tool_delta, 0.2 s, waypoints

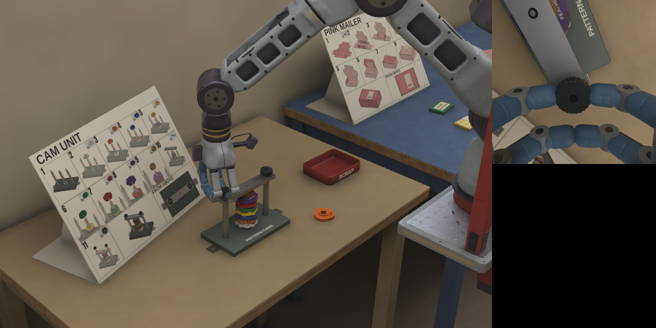R -56 841 1343, 1 100 0, 37 -1 -93, 21, tips 18 -19 131, 18 18 131, -18 6 126, -18 -6 126. Base. Camera 1746, 0 49 87, 100 -1 0

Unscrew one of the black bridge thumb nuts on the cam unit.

R503510500501500437485t500508496i500487493m500497498r500503498 B500500500
